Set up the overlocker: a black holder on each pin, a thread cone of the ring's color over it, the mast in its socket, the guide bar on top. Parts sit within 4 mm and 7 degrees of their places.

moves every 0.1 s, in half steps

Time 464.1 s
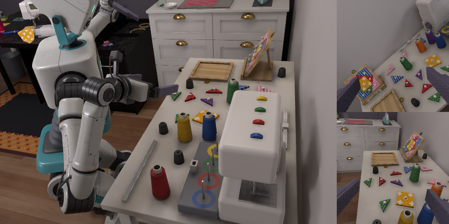C534 R480613458546540579585507447128e423653382 L471579557579548461441542431128e413600636

L500500500500500500460
L504510501500498503460
L513528499498496506460
L526552499496492512500
L534576500497486518460
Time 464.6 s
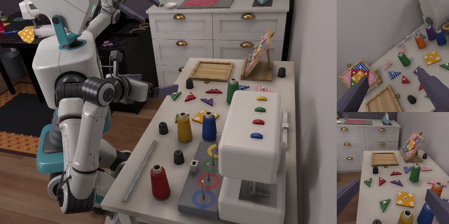C534 R480613458546540579585507447128e423653382 L474585557578551463441538429094e413602636

L541590498498484520462
L544596497496484522500
L546598498496484522500
L544600500496484522500
L544600500495482524500
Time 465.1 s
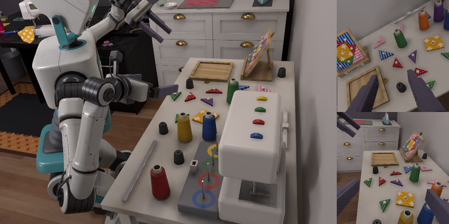C534 R480613458546540579585507447128e423653382 L487615556569568474447522418056e420610634

L546598498495482524500
L544596497496484522500
L544598497496484522500
L543598499496482522500
L541598498496482522500
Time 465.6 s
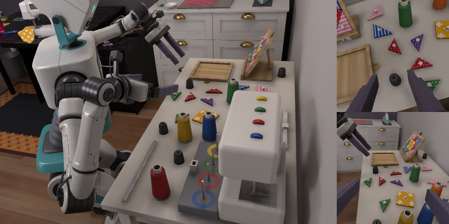C534 R480613458546540579585507447128e423653382 L499640556557580481457509410056e428619628

L540592497496484522500
L540586497498486520500
L531568498497488515500
L520546500499492509500
L510524500499496504500
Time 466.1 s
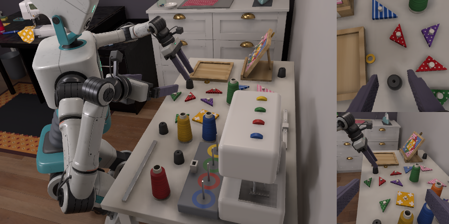C534 R480613458546540579585507447128e423653382 L508661555545588485468500405056e435627622

hold
hold
hold
hold
L502516501
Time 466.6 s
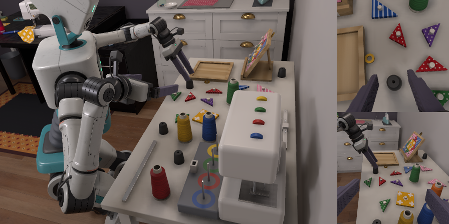C534 R480613458546540579585507447128e423653382 L508662555545588485468500405056e435627621

L499532502
L499542502
L500542500
L500534500
L498524499e495504504
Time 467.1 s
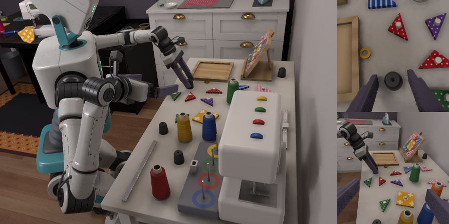C534 R480613458546540579585507447128e423653382 L508672555544588485468500405056e433632622

L500512500
hold
hold
L500500500500500500472
hold
hold
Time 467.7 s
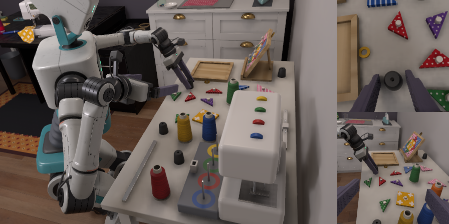C534 R480613458546540579585507447128e423653382 L508673555545588485468500405038e433632622

hold
hold
hold
L500496500500500500492
L500484500500498500500
L500472500500496500500
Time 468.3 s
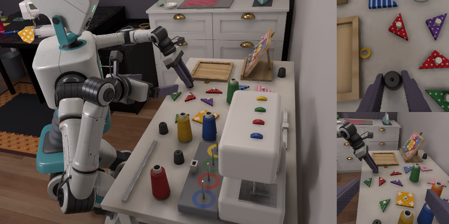C534 R480613458546540579585507447128e423653382 L508671555545588486469500405034e433631622

L502464494500488500500
L502462487500478500500
L505460476500472500500
L507460466500468500500
L508462461500466500500
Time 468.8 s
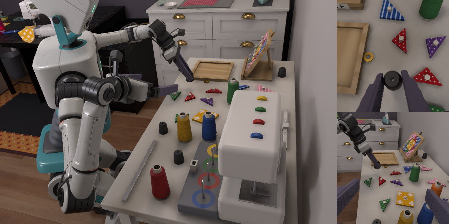C534 R480613458546540579585507447128e423653382 L509660549547588496493500400034e441626615

L508464459502466501500
L507466456500466500500e547462435
L507466456500466500500e540448438
Re499500502 L508468459500470500500e530440445
L505474462500474500500e522446452
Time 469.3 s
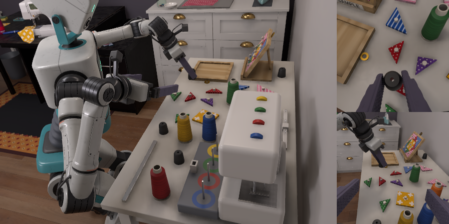C534 R480613458546540579585507447128e423653382 L511651537545588512524500403034e453613598

L503482472498480499500e513460465
L502488484498488499500e506470477
L503494492
hold
L500500500500500500500
hold
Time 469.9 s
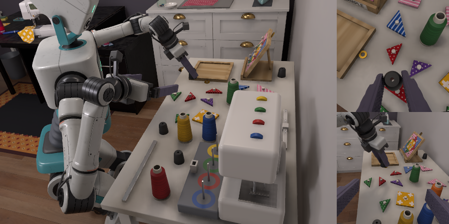C534 R480613458546540579585507447128e423653382 L512649534544588515532500405034e455607592

hold
R500490500e500490500 L500490500e501490498
R500474500e500474500 L500474500e501474498
R500460500e501460498 L500458500e501460498
R500454500e502454497 L500454500e501456498
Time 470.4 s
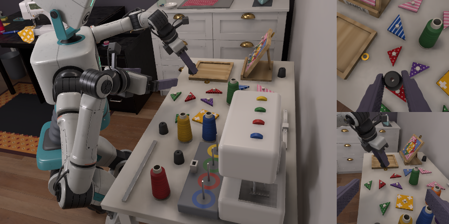C534 R480606458546540579585507447128e423647382 L512642534544588515532500405034e455602592

R500456500e501458498 L500458500e501458498
R500468500e496468505 L500468500e500464500
R500486500e494486505 L500484500
hold
R500500500
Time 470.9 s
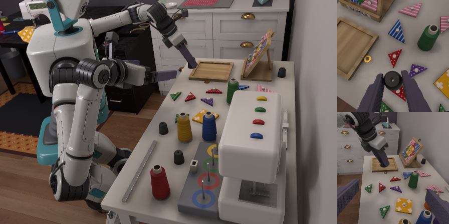C534 R480601458546540579585507447128e423640382 L512636534544588515532500405034e455594592

hold
hold
hold
B501500496
B502500487
B504500476
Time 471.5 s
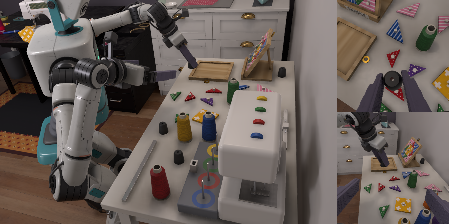C534 R480601456547540578584507446128e421640381 L513636532545588514530500405034e457594591

L500500497 B506500466
B507500457
R500500497 B508499448
B510499441
B511499434
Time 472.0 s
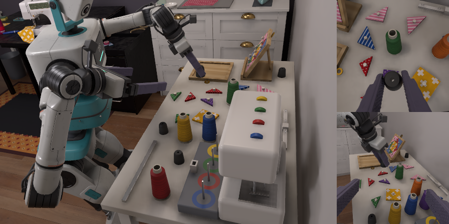C534 R474600440560540569573507432128e403640378 L520636509546588506513500401034e475594577

L501500498 B512500429
B512500426
B513499424
B513499422
B513499423
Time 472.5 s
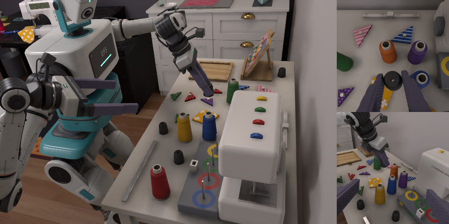C534 R459601419578540549550507414128e373640379 L523636471546588493484500401034e500594549

B512499425
B511499429
B511499434
B510499441
B509500448
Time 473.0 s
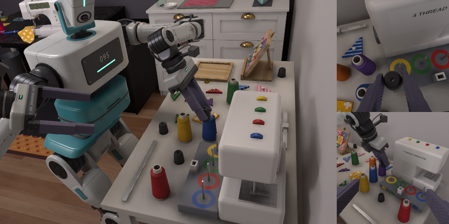C534 R440601403588540526526507404128e346640387 L515636437543588481459500409034e514594517

B507500457
L500500503 B505500466
R502500501 B504500476
B502500486
L503500502
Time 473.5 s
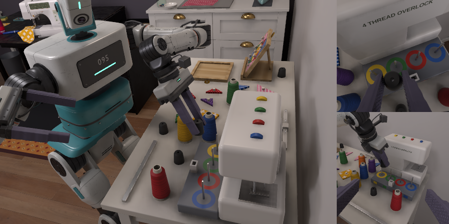C534 R430601398590540516514507401128e336640393 L509636422540588476448500415034e517594503

R502500501
hold
hold
hold
L513502489
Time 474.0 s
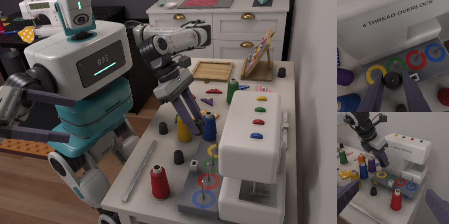C534 R431601398590540516514507401128e336640393 L510636423540588475448500415034e517594504

L526506477500502500500
L537518465500504500500
L543528462500504500500
L532530473498504499500
L514526488
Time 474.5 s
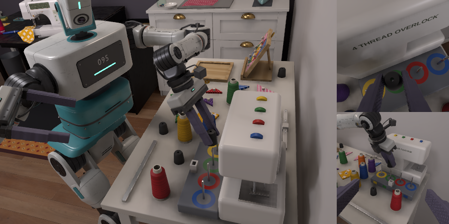C534 R431601398590540516514507401128e336640393 L518642415539589475446500416034e516597501

L505516496
hold
hold
hold
L500506500
L500512500
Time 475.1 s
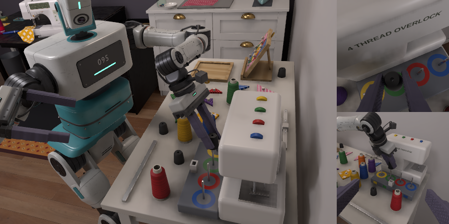C534 R431601398590540516514507401128e336640393 L519644414539588474445500416034e517598502

L500516500
L500516500
L500524500
L500536500
L500548500
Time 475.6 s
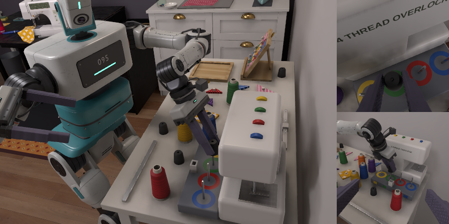C534 R431601398590540516514507401128e336640393 L519651414539588474446500416034e517602502

L500552500
L500546500
L500536500
L499526502
L499518502502500501512
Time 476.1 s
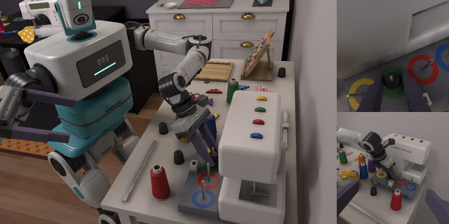C534 R431601398590540516514507401128e336640393 L519662414539588474446500416034e517608503

hold
hold
L500500500
hold
hold
hold
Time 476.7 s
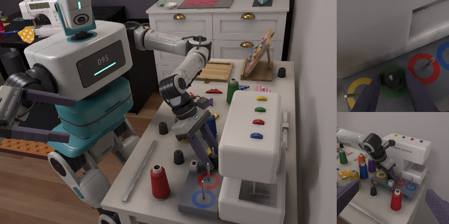C534 R431601398590540516514507401128e336640393 L519663415539589475446500416046e517608503

L500482500
L498462499
L493440500500498497500
L490424507501492496504
L489426532502482494500
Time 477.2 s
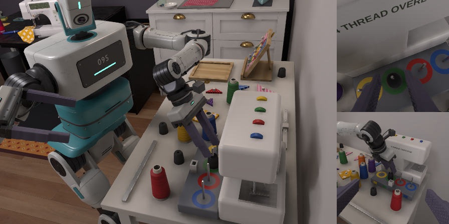C534 R431601398590540516514507401128e336640393 L518651415541588476448501415046e516602501

L497436559503472490500e501448506
L513452584504468488500e511432530
L531468597504470488500e515424551
L541482604503472490500e514424562
L545488604504472491500e509426566
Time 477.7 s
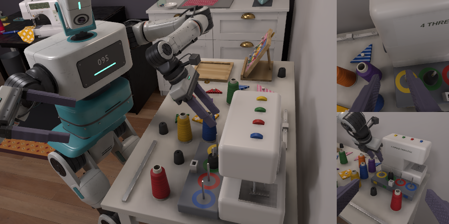C534 R431601398590540516514507401128e336640393 L524639440556582492475507403050e519584511

L547492603504472491500e508444565
L549494600503474492500e506458564
L555498599503474492500e504468562
L556498597504474491500e507484559
L558502594504474491500e508496557
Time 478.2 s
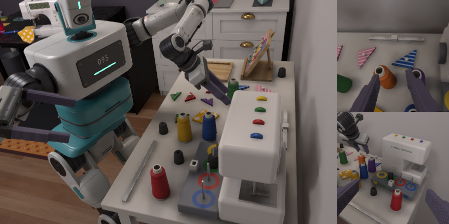C534 R431601398590540516514507401128e336640393 L539637468563577509500511401050e521573530

L562504592504474491500e500486554
L563506590504474491500e499490553
L564506586503474490500e502504551
L568510584503474490500e506514546
L571512583504474491500e506516544
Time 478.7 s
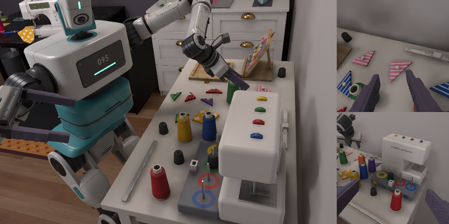C534 R431600398590540516514507401128e336640393 L557640492565571527526512404050e522573545

L570516580504474491500e505520538
L573518577503476490500e503520534
L574516576503476490500e503522530
L574516576503476490500e506530526
L572518574503476490500
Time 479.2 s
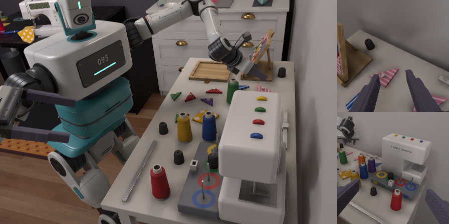C534 R431601398590540516514507401128e336640393 L578644513563564544549511414050e524580554

L572518574503476490500
L572518574503476490500
L572520574503476490500
L572522574503476490500
L570524573503474490500e506520485
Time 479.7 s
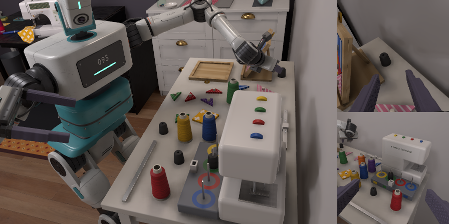C534 R431601398590540516514507401128e336640393 L598650535555557560570508429050e525587556

L566530572503474490500e508534481
L560536571501474488500e511548478
L548546567501474488500
L535550555503476490500
L517544535501482491500
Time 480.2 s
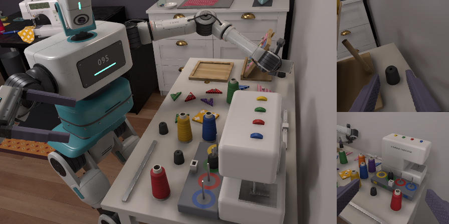C534 R431601398590540516514507401128e336640393 L611662553543551575586502449050e528598548

L504534515500490493500
L499518502500496497500
L498506499
hold
hold
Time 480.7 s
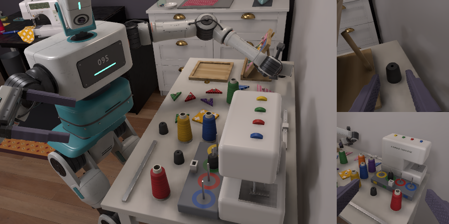C534 R431601398590540516514507401128e336640393 L611665554542550576588500452050e528602546

L508510513
L515520531
L519526538
L521526540
L517520532
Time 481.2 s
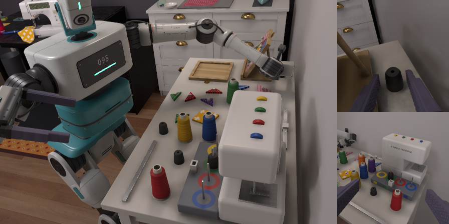C534 R431601398590540516514507401128e336640393 L615670562542550576588500452050e528606546

L512512521
L506506509
L502502501
hold
L501500498500500500477
hold
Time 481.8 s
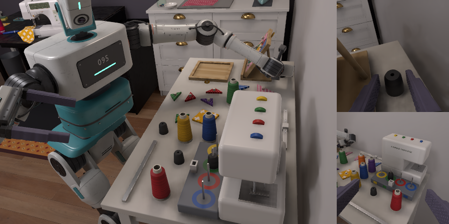C534 R431601398590540516514507401128e336640393 L617672565542550576588500452050e528608546

hold
hold
hold
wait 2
L500500500500500500491
L498492496
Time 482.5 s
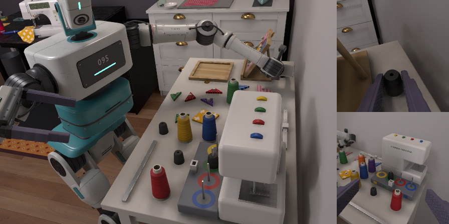C534 R431601398590540516514507401128e336640393 L616672565542550576588500452033e528608546

L495476489
L487460473
L477450454
L467444437500502500500
L458442425500504500500
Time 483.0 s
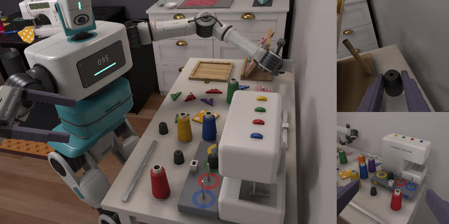C534 R431601398590540516514507401128e336640393 L610659553544550575587500450033e528600548

L450446422502510501500
L446452421502516501500
L441458421500520500500e495462511
L437462420500520500500e495464504
L434468420502520501500e495470496
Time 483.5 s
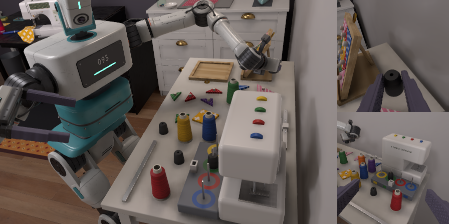C534 R431601398590540516514507401128e336640393 L594647530556550566576499435033e526590550

L434472420502522501500
L433474419500522500500
L431478418499522502500
L429480417500522503500e497478466
L428484418502522501500e492464453
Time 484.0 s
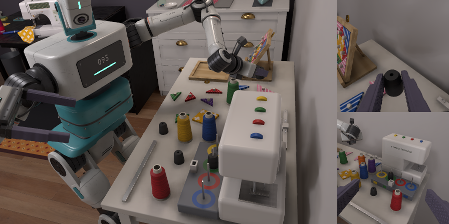C534 R431601398590540516514507401128e336640393 L575640508569550552560500420033e526584545

L427484417500522500500e487454443
L427486417499522502500e482452440
L429486417499522502500e476450434
L432488416500522500500e473458431
L432490414500522500500e467460429
